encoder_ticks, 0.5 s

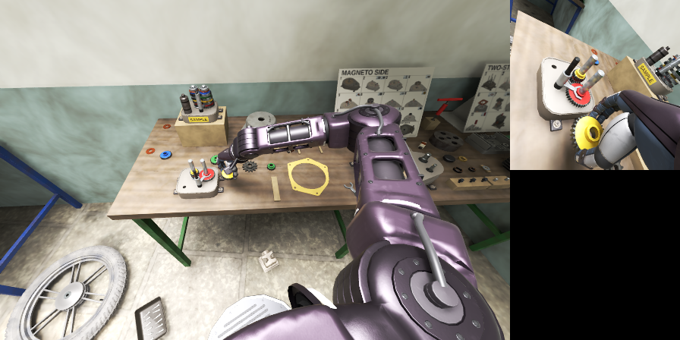R joints 88 53 -105 110 53 -49 54, 520 -154 88, 0 0 -100, 95 32 -1, 45, tips 13 10 105, 21 67 105, 5 68 105, -8 33 50, -18 34 45. Torso joints 663. Base. Head -29 49. Camera 120 -40 561, 58 -31 -75, -48 -88 0
3044,2656,859,3305,2645,1485,2662,45,13,10,105,21,67,105,5,68,105,-8,33,50,-18,34,45,663,0,0,2048,1724,2602

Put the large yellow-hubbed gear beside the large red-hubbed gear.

3128,2504,917,3173,2729,1324,2767,30,16,39,99,19,53,103,5,54,102,-8,34,48,-18,35,43,663,0,0,2048,1724,2602
